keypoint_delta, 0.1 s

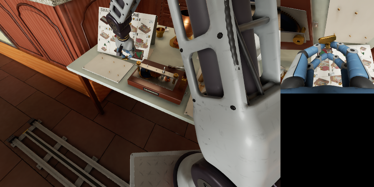R -76 424 620, 3 92 40, -96 -9 27, 9, tips 18 -11 146, 18 14 146, -18 5 145, -18 -6 145. Base. Head -3 53. Camera 554, 0 79 61, 100 0 0

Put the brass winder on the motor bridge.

R527480513476513458494514455t500509496i500486494m500489495r500511495 B500500500
